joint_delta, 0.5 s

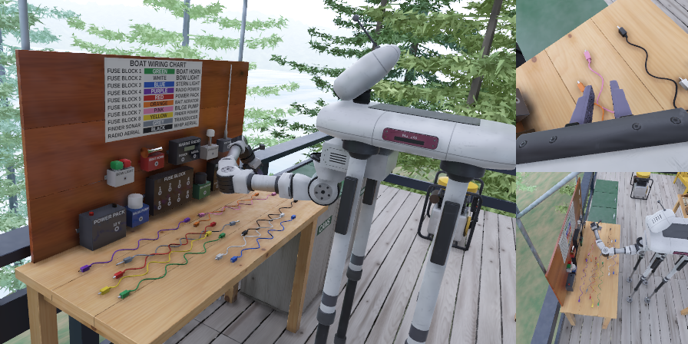R joints -14 81 79 84 72 73 47, 696 -397 137, -27 -58 -77, -91 41 1, 26. Torso joints 624. Base. Camera -141 1242 732, 44 -85 -30, -87 -49 11

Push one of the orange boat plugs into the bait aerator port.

R507469496458522422472500 B500500500
